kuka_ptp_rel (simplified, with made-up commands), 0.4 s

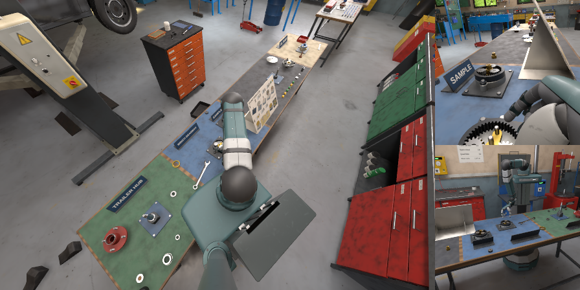R joints 37 82 124 -84 58, 414 -221 944, 71 10 -70, 18 -98 4, 33, tips 15 14 124, 15 80 125, 6 43 74. Torso joints 914. Base. Camera -6 131 1850, 41 -31 -86, -61 -79 0

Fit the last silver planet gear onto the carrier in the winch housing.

PTP_REL {A1 -10.49, A2 -3.15, A3 6.71, A4 -0.55, A5 -3.21}
GRIP(40.5)
